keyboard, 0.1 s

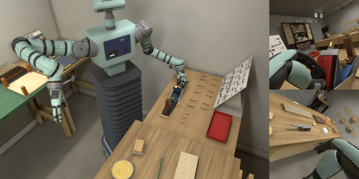R -364 661 654, 1 100 0, 2 0 -100, 81, tips 13 -10 103, 18 89 104, 3 90 105. L 310 1007 1272, -33 71 -62, -47 45 76, 28, tips 14 -19 104, 20 -60 105, 5 -59 105. Base. Camera 1081, -3 63 77, 100 5 0

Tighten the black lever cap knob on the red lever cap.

L> i4 q8 j7 z3 thumb 0 2 0 middle 0 -2 0
